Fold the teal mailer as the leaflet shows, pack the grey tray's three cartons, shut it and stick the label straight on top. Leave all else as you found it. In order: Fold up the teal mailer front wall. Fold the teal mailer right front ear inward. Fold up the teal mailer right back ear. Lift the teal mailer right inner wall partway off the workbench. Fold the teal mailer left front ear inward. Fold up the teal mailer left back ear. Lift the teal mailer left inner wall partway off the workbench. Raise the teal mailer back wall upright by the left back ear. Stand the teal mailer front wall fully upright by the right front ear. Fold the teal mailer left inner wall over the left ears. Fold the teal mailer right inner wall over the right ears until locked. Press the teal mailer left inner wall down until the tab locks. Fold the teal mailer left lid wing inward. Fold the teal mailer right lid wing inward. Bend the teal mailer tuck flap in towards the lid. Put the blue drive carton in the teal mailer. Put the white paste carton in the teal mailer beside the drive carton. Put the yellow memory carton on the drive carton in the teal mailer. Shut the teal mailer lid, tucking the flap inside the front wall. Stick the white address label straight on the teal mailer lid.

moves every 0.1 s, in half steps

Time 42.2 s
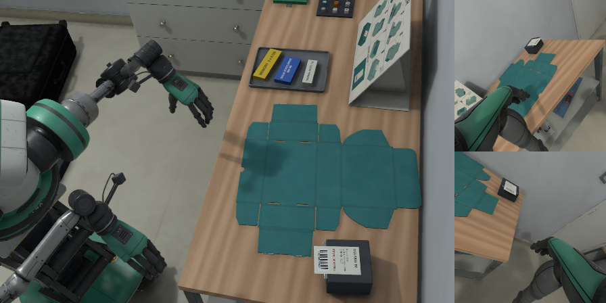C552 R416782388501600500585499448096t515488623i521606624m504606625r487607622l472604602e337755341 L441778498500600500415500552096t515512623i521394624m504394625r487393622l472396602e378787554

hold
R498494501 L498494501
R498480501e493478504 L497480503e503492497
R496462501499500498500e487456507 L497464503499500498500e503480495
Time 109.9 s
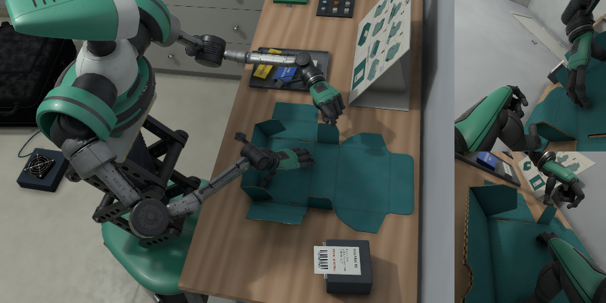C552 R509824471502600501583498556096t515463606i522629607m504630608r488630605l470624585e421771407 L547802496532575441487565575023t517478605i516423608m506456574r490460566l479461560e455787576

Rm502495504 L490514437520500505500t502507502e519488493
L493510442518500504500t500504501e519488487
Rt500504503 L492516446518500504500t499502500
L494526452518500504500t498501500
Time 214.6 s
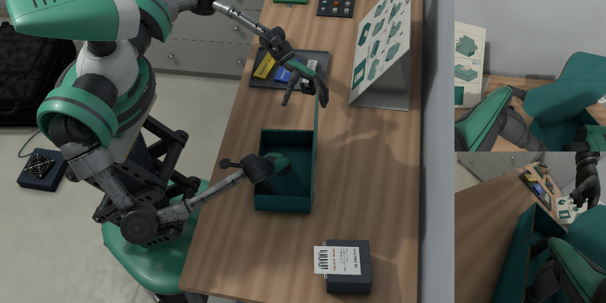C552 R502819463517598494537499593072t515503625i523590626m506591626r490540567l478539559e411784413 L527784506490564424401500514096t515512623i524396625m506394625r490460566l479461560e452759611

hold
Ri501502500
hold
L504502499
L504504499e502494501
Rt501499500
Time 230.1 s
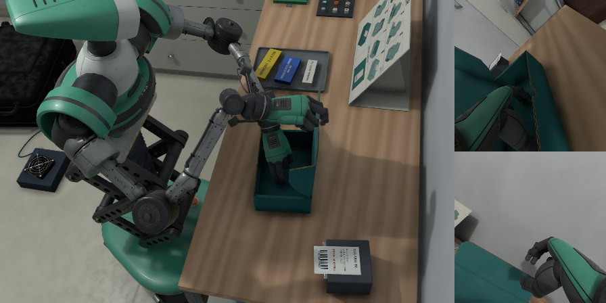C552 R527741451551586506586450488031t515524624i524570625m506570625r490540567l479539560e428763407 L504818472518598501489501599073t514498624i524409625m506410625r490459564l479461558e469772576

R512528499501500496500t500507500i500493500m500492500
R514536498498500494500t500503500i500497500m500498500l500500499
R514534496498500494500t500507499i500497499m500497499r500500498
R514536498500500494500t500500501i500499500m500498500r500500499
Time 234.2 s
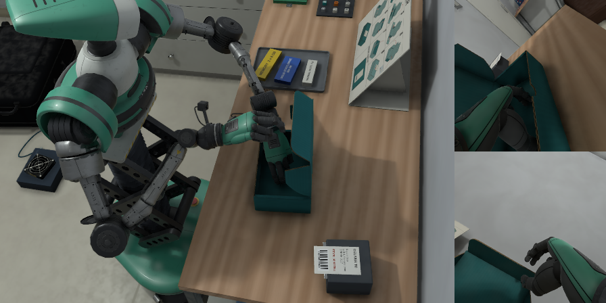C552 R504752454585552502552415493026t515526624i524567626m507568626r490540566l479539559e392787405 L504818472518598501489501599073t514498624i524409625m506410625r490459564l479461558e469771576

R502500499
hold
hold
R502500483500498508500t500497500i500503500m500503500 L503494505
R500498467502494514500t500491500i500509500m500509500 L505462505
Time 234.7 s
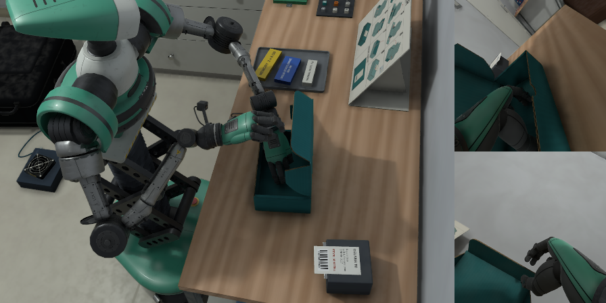C552 R504752454584554503554416494027t515526624i524568626m507568626r490540566l479539559e392786404 L504818472517599501489500599072t514497624i524408625m506410625r490459564l479461558e469771576

R497494457501492518500t500486500i500514500m500514500 L507420502
R493494458501492518500t500484500i500516500m500516500 L500396506499502498500t500501500i500499500m500499500r500500502l500500501
R489492459501492518500 L490402532i500499500
R492494461501492518500e481438451 L483424562501500498500l500500501
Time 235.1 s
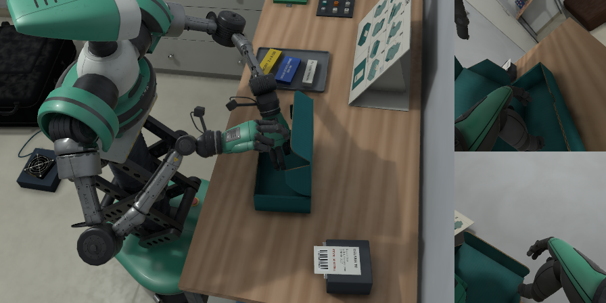C552 R502751445576564508564424496061t515509625i524585626m507585626r490540566l479539559e389775393 L505800475518598501490501599072t515496624i524409625m506409625r490460566l479461559e472765579

R494496462501492518500e480438456 L478458590501500498500
R496496462501494518500e480440462 L476484606501500498500
R494498462501494518500e479444468 L480498613501496498500
R492498463500492516500 L486500613502488499500
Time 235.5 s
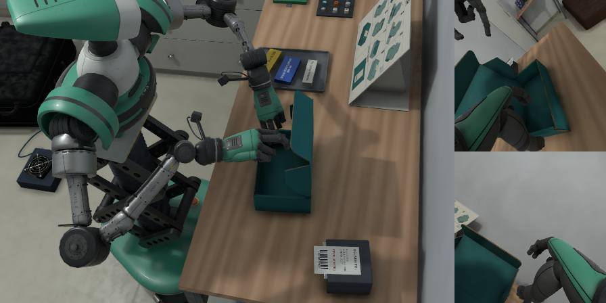C552 R501750437567573512574433499064t515507625i524586626m507587626r490540566l479539559e385763386 L501795495521598501489501599073t515497624i524409625m506409625r490459566l479461559e465759598

R494502460500490516500 L500500612502478499500
R494502460498490517500 L514498608502470499500
R494504462499492519500 L523498604502464499500
R495504464499492519500 L526498599502462501500
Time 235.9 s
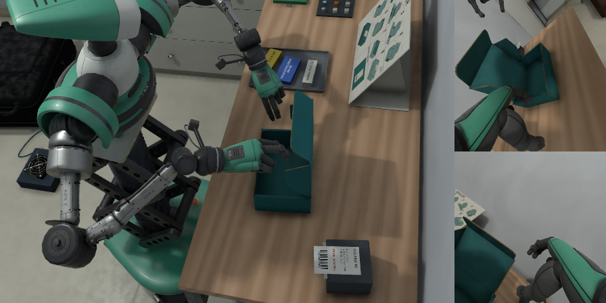C552 R499751430558580515580441504064t515507625i524586626m507587626r490540566l479539559e381752381 L502794515521598505473501596073t515497624i524409625m506409625r490459566l479461559e452749615

R495506464498492517500 L529496596502462501500
R495508464498490517500 L529494596500462500500
R495510464498490517500 L529496596500460500500
R495510464498490517500 L529496596502460499500
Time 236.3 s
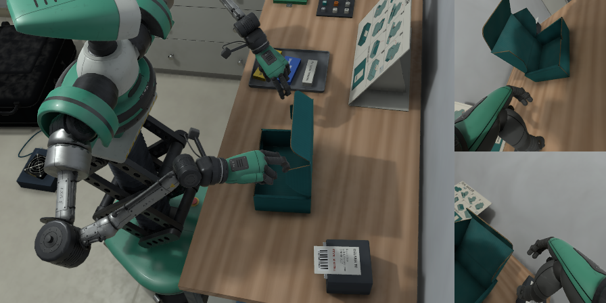C552 R498753422545587518587453511064t515507625i524586626m507587626r490540566l479539559e380747380 L509794538518598511444501583073t515497624i524409625m506409625r490459566l479461559e442736624

R495512466498490517500 L529496596502462499500
R495512466498490515500 L529496596500462500500
R495512466496490516500 L529496596500462500500
R495510466496490518500 L531496595502460499500
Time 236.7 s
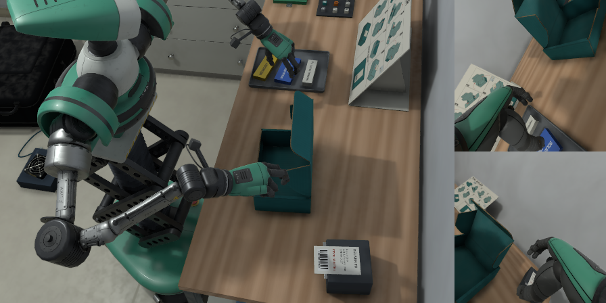C552 R496756415533592519591463518064t515507625i524586626m507587626r490540566l479539559e381747380 L515793558514598515423501564073t515497624i524409625m506409625r490459566l479461559e433726627

R496512468498490517500 L529498596502460499500e474478505
R496514468498490515500 L528506592501462502500
R496514468496490516500 L523538571500472500500
R496508468496490516500 L514568546502482499500
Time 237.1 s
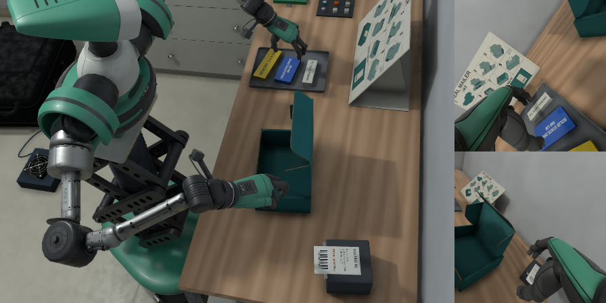C552 R494758408521596519593474526064t515507625i524586626m507587626r490540566l479539559e385748380 L521795576509598518410500543073t515497624i524409625m506409625r490459566l479461559e430722628

R497506480499494511500 L506556521
L502524506
L498502501500500500500
hold
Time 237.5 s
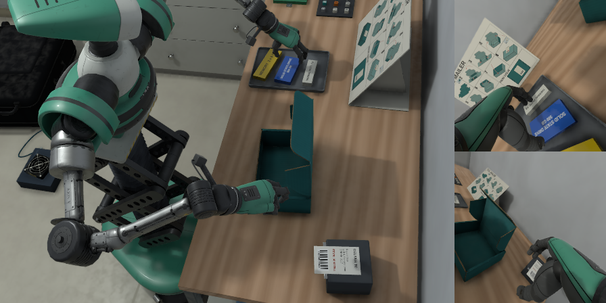C552 R494759406516597519594479528064t515507625i524586626m507587626r490540566l479539559e386749380 L521803579508598519408500540073t515497624i524409625m506409625r490459566l479461559e431724627

hold
hold
hold
L500498500
R498500499
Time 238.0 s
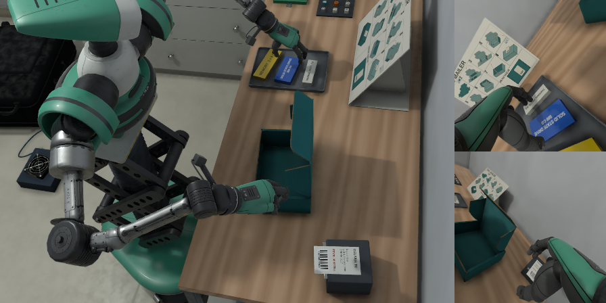C552 R494759406516597519594479528064t515507625i524586626m507587626r490540566l479539559e386749380 L521803579508598519408500540073t515497624i524409625m506409625r490459566l479461559e431724627

hold
R498500501
hold
hold
L499538502t500501500
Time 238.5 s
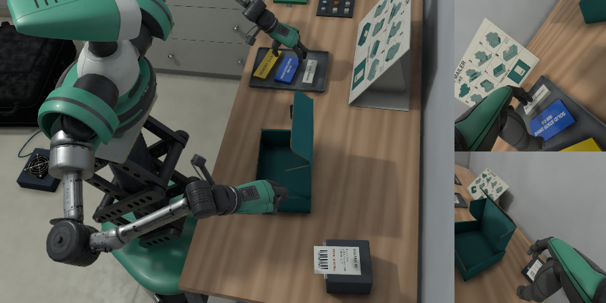C552 R494759406516597519594479528064t515507625i524586626m507587626r490540566l479539559e386748380 L521803579508598519408500540073t515497624i524409625m506409625r490459566l479461559e431724627

L497574505
L495580503
L498558501
L498532501
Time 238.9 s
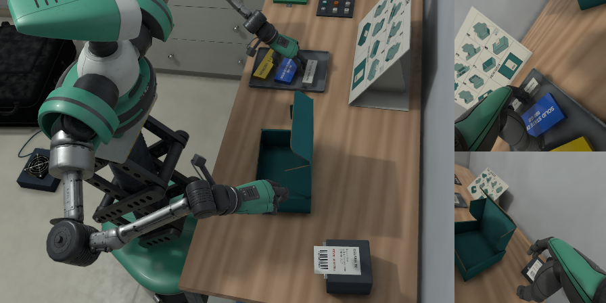C552 R494759406516597519594479528064t515507625i524586626m507587626r490540566l479539559e386748380 L521816579508598519408500540073t514497624i524409625m506409625r490459566l479461559e435729627

hold
L500500500
Lt501497500i500503500m500503500
L500500500t501495500i500505500m500505500
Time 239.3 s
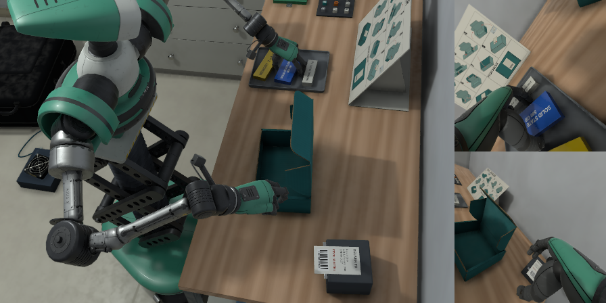C552 R494759406516597519594479528064t515507625i524586626m507587626r490540566l479539559e386748380 L521818579508598519408500540073t515497624i524409625m506409625r490459566l479461559e435730627

Li500505500m500505500
Lt500495500i500505500m500505500
Lt500495500i500505500m500505500
Lt500495500i500505500m500505500
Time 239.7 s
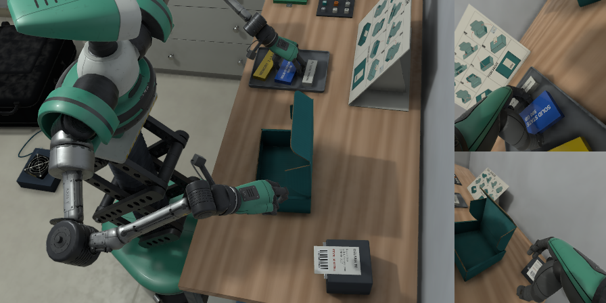C552 R494759406516597519594479528064t515507625i524586626m507587626r490540566l479539559e386748380 L521818579508598519408500540060t515491624i524416625m506416625r490459566l479461559e435730627

Lt500495500i500505500m500505500
Lt500499500i500501500m500501500
Lt500494500i500502500m500501500r500500499l500500499
Lt500489500i499504500m500503500r500500497l500500497
L500492500t500487499i499505500m500505499l501500497
L500454500t501489499r500500497
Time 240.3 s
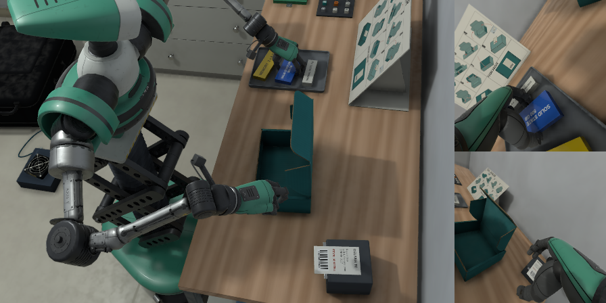C552 R494759406516597519594479528064t515507625i524586626m507587626r490540566l479539559e386748380 L521818579508598519408500540055t515488625i524418625m506418626r490460564l479461557e435730627

L498414494500502500500t501488499i500507500m500507499r500500497l501499498
L493400473500510500500t501489499l501499498
L485412450500520500500i500507499r500500497l500500498
L476442426500530500500r500500497l500500498
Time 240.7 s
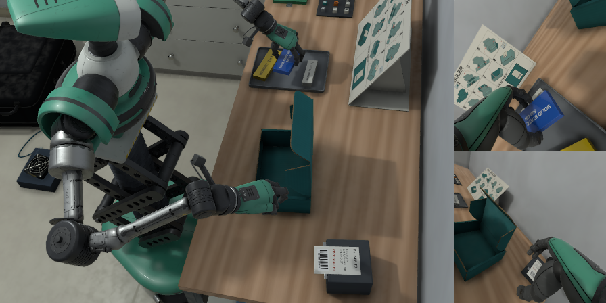C552 R493759406516597519594479528064t515507625i524586626m507587626r490540566l479539559e386748380 L519800574510598519411500546054t515488624i524419626m507418625r490460561l479460555e431723627

L473472412500536500500
L470492402500538500500r500499497l500499498
L470496402498538501500
L470498402499538502500
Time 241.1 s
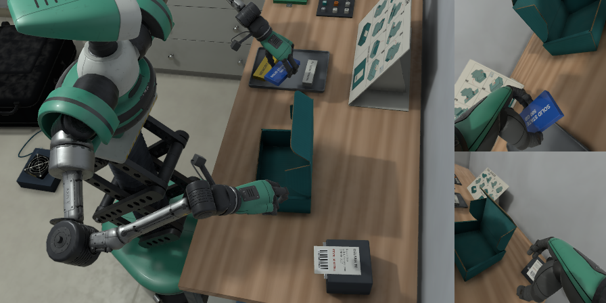C552 R494759406516597519594479528064t515507625i524586626m507587626r490540566l479539559e386748380 L513796555515598516426500567054t515488624i524419625m507419625r490459558l479460552e435728627

L471498404498540501500r499499499l500499499
L471498404500540500500
L471498404500538500500
L470498402498538501500r500499499e550554468
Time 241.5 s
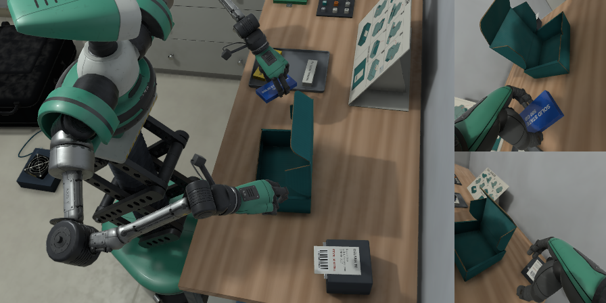C552 R494759406516597519594479528064t515507625i524586626m507587626r490540566l479539559e386748380 L507796535518598511448500585054t515488624i524419625m507419625r490458557l478459551e443739623

L471496404498538501500
L473496404498538501500
L471498404498538501500
L471498404498538501500
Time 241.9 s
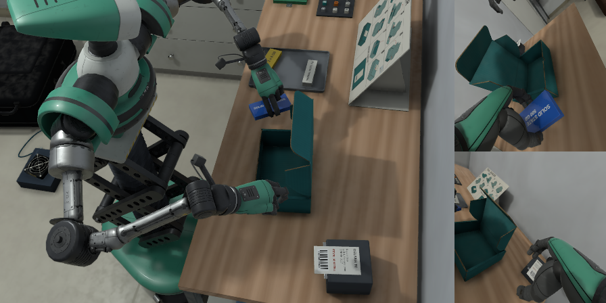C552 R494759406516597519594479528064t515507625i524586626m507587626r490540566l479539559e386748380 L501795515520598506473500596054t515488624i524419625m507419625r490457556l478459551e454750614

L472496410500536500500
L483498442500524500500
L494498479
hold
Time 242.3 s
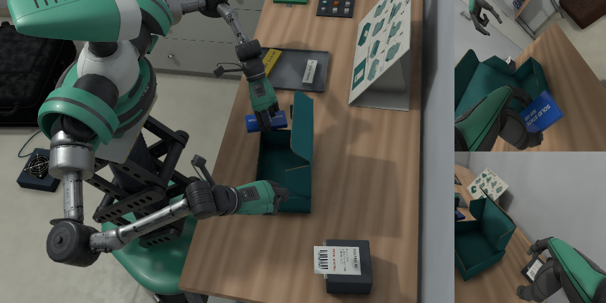C552 R494760406516597519594479528064t515507625i524586626m507587626r490540566l479539559e386748380 L498795502521598502491500600054t515488624i524419625m507419625r490457556l478459551e461757605

hold
hold
hold
L509500464500504500500
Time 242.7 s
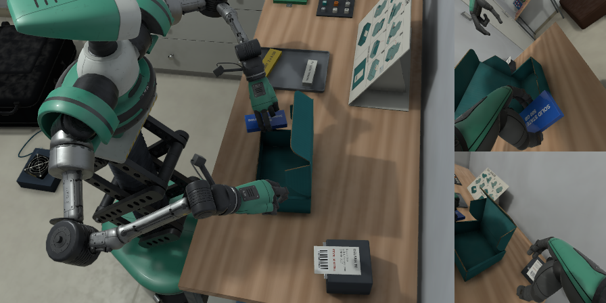C552 R494759406516597519594479528064t515507625i524586626m507587626r490540566l479539559e386748380 L498795502521598502490500600054t515488624i524419625m507419625r490457556l478459551e461757605

L517500429500510500500
L521498408500514500500
L521498408500514500500
L522498410498512499500e540510415
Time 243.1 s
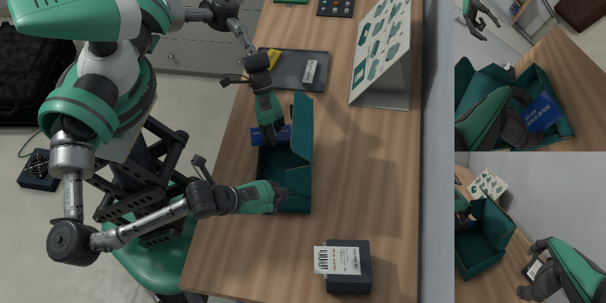C552 R494759406516597519594479528064t515507625i524586626m507587626r490540566l479539559e386748380 L501795488521598501497500600054t515488624i524419625m507419625r490457556l478459551e469762589

L522498411498512499500
L522498411498512499500
L520500412498514501500
L521508414498512501500
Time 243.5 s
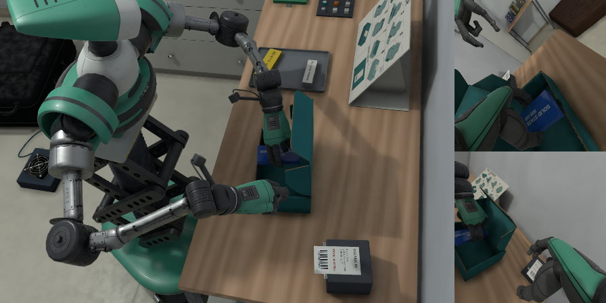C552 R494759406516597519594479528064t515507625i524586626m507587626r490540566l479539559e386748380 L506795467520598499508500600054t515488624i524419625m507419625r490457556l478459551e476763571

L519520423499512498500
L514548451
L508574481
L502588499
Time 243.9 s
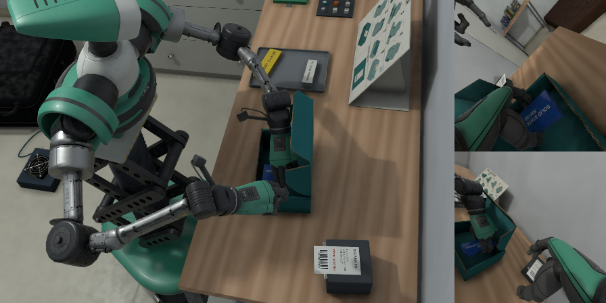C552 R494760406516597519594479528064t515507625i524586626m507587626r490540566l479539559e386748380 L508804456521598498513499599054t515488624i524419625m507419625r490457556l478459551e476766559

L501580502
L501562502
L501540502t501491499i499504500m500504499
L501520502t500497500i500501500m500502500
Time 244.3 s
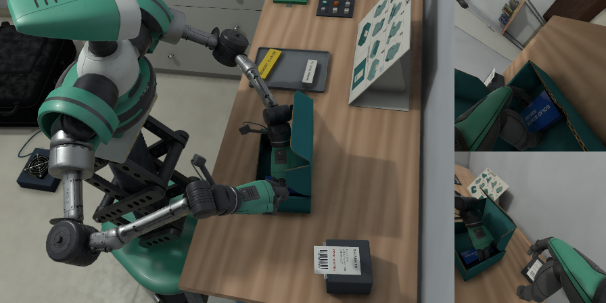C552 R494759406516597519594479528064t515507625i524586626m507587626r490540566l479539559e386748380 L509817456521598498513500599054t515488624i524419625m507419625r490457556l478459551e473771559

L500506500t500501500i500499500m500499500
Lt500501500i500499500m500498500
Lt500501500i500498500m500498500
Lt500502500i500497500m500497500
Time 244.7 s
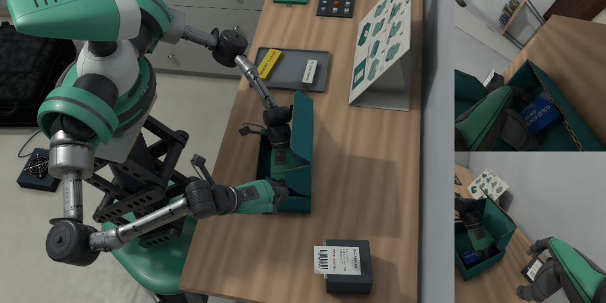C552 R494759406516597519594479528064t515507625i524586626m507587626r490540566l479539559e386748380 L509818456521598497513500599058t515491624i524418625m507417625r490457556l478459551e473771559

Lt500505500i500493500m500494500r500501501l500501501
Lt500507500i500489500m500493500r500501504l500501504
Lt500505500i500489500l500501503
Lt500502500i500491500r500501507l501501506
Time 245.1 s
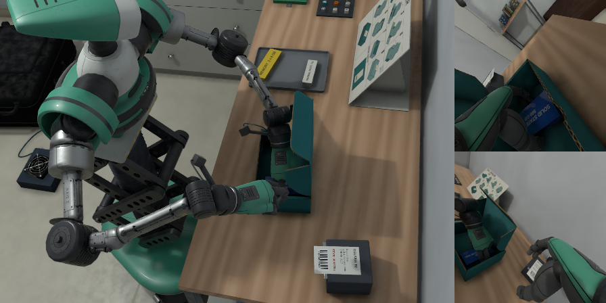C552 R494759406516597519594479528064t515507625i524586626m507587626r490540566l479539559e386748380 L509818456521598497513500599072t515497624i524409625m507410625r490459559l478460554e473771559

Lr500501505
Lr500501505l501501504
Li500499500r500500502
Li500501500
Lr500500501
L500494500i501502500
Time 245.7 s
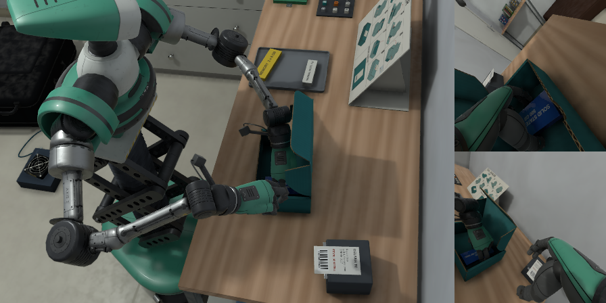C552 R494759406516597519594479528064t515507625i524586626m507587626r490540566l479539559e386748380 L509818456521598497513500599075t515497624i523405625m507409625r490460566l479461559e473771559

L498456501i501503500
L495416503500500500500t500497500m500503500e519466509
L491396513t500492500i500507500m500508500
L487404528500496500500t500489500i499512500m500511500
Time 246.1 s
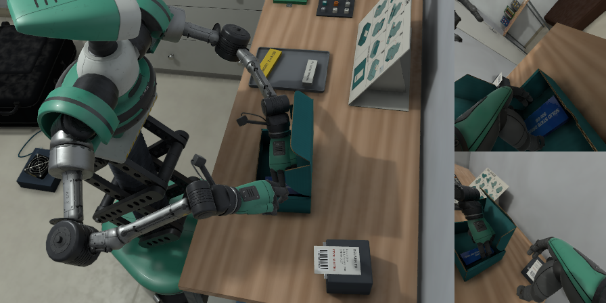C552 R494759406516597519594479528064t515507625i524586626m507587626r490540566l479539559e386748380 L508805457521598497513500599068t515494624i524410625m507413625r490460566l479461559e475766561

L483436560500490500500t500496500i499512500m500505500
L478470589501486502500t500496500i500505500m500504500
L478492605501486502500t500501500m500501500
L477496607502486499500t500495500i500501500m500504499r500500499l500500499
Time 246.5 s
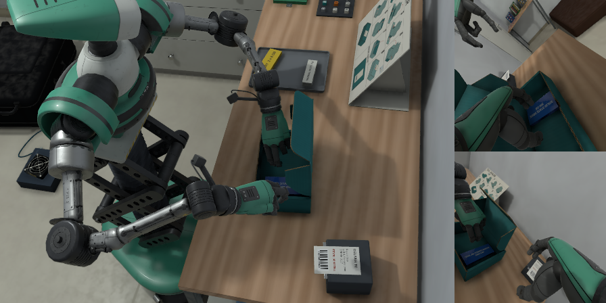C552 R494760406516597519594479528064t515507625i524586626m507587626r490540566l479539559e386748380 L504796470521598498506500600053t515488624i524420625m507419625r490460566l479461559e473764578

L477496607502484499500t500499500m500501500r500500499l500500501
L478496605502482501500t500498500m500501500l500500501
L487496607502480501500r500500501
L499496606502476499500t500499500e450458592
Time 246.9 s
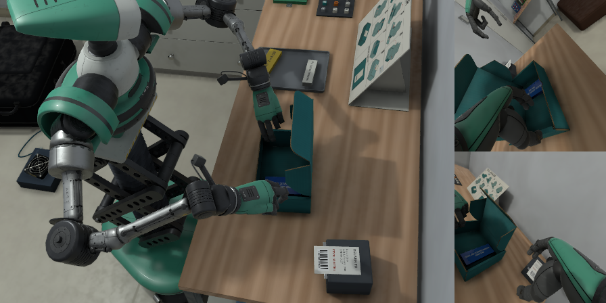C552 R494759406516597519594479528064t515507625i524586626m507587626r490540566l479539559e386748380 L500795492522598501494500600050t515486624i524421625m507421625r490460565l479461560e465760598

L516498601502470499500
L529498594504466499500
L539498587504464499500
L544498581503464497500
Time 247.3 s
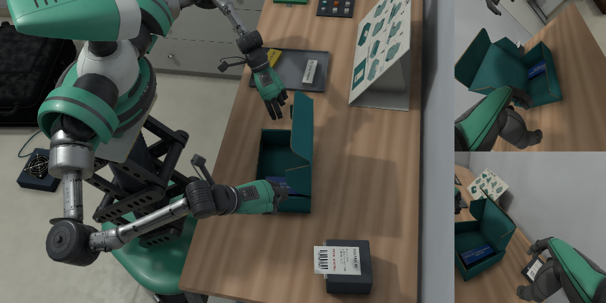C552 R494759406516597519594479528064t515507625i524586626m507587626r490540566l479539559e386748380 L505794515521597508469499595049t515485624i524421625m507421625r490460566l479461560e455751612

L548498578503462497500
L547498577503462497500
L547498577505464497500
L545496577505464497500
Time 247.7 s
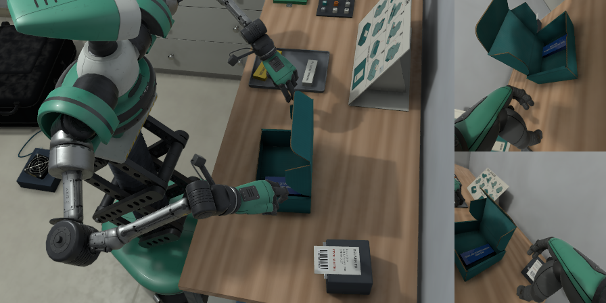C552 R494759406516597519594479528064t515507625i524586626m507587626r490540566l479539559e386748380 L515794531520597515445498584049t515485624i524421625m507421625r490460566l479461560e450745618

L546496579503462495500
L548498578503462495500
L547498577503464497500
L547498577503464497500
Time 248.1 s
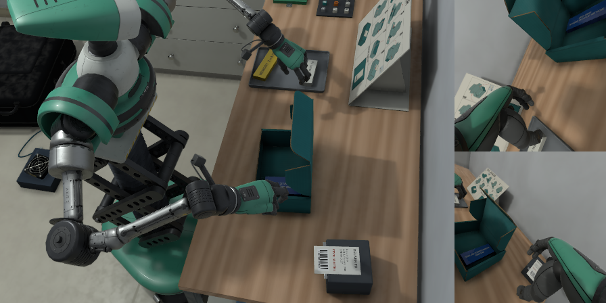C552 R494759406516597519594479528064t515507625i524586626m507587626r490540566l479539559e386748380 L525794548518596522425499566049t515485624i524421625m507421625r490460566l479461560e446742621

L548496578503464497500
L546496579503464497500
L548498578505462495500
L545506575503464495500
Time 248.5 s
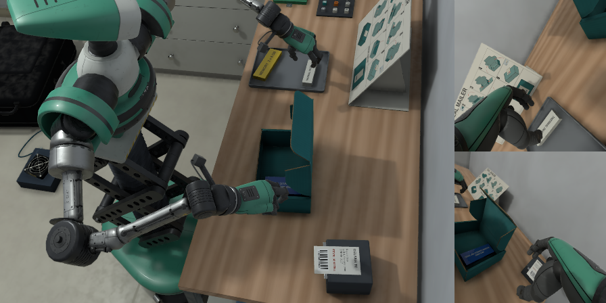C552 R494759406516597519594479528064t515507625i524586626m507587626r490540566l479539559e386748380 L533793562513595527412499547049t515485624i524421625m507421625r490460566l479461560e445740622

L536536559503472497500
L525560539502482499500
L511550518502490499500
L503520505
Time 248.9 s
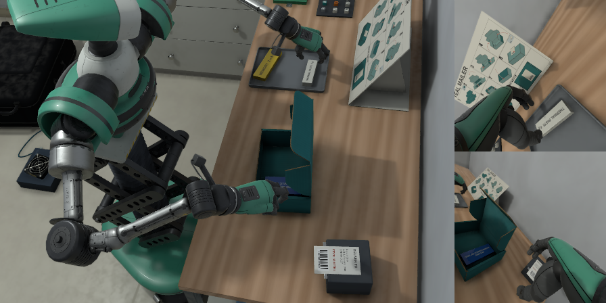C552 R494759406516597519594479528064t515507625i524586626m507587626r490540566l479539559e386748380 L540802574509595531405500530049t515485624i523421625m507421625r490460566l479461560e447744620

hold
L498500501
L498506501
L501538502
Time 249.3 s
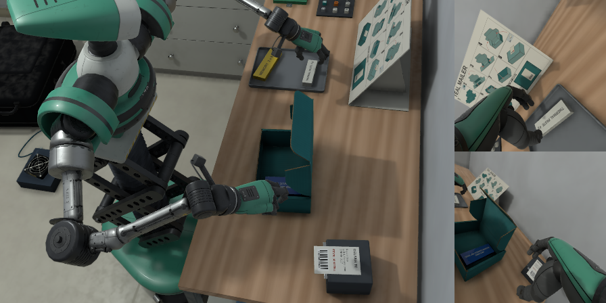C552 R494759406516597519594479528064t515507625i524586626m507587626r490540566l479539559e386748380 L540803574510595531404500530049t515485624i523421625m507421625r490460566l479461560e447744620

L501572502
L499578502e506518492
L498560501
L500528500
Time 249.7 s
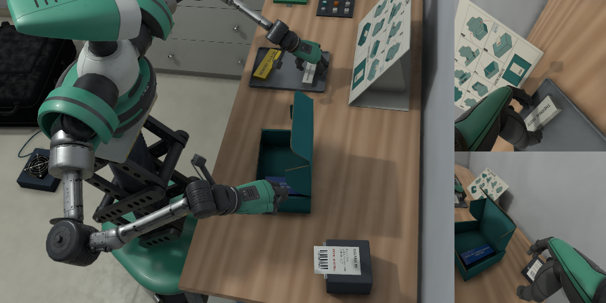C552 R494759406516597519594479528064t515507625i524586626m507587626r490540566l479539559e386748380 L540816574510595531405500530049t515485624i523421625m507421625r490460566l479461560e448748619

hold
hold
Lt500497500i500503500m500503500
L500500500t500495500i500505500m500505500
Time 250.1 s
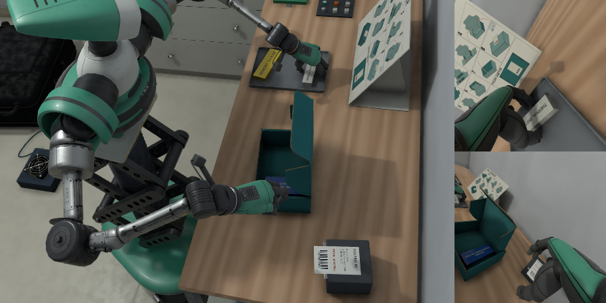C552 R494759406516597519594479528064t515507625i524586626m507587626r490540566l479539559e386748380 L540818574510595531405500530046t515484624i523422625m507423625r490460566l479461560e448748618

Lm500505500
Lt500496500i500505500m500505500
Lt500496500i500505500m500505500
Lt500496500i500505500m500505500
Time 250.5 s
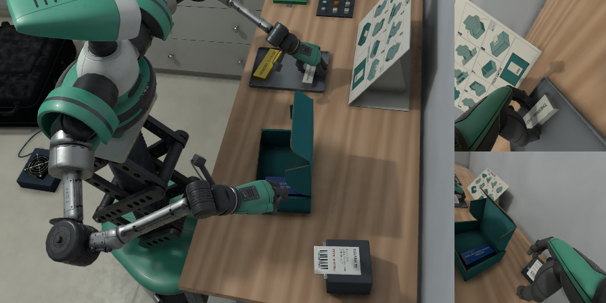C552 R494759406516597519594479528064t515507625i524586626m507587626r490540566l479539559e386748380 L540818574510595531405500530036t515480625i523428625m507429625r490460566l479461560e448748618

Lt500496500i500505500m500505500
Lt500496500i500505500m500505500
Lt499500500i500505500m499500500
Lt500498500i500501500m500501500
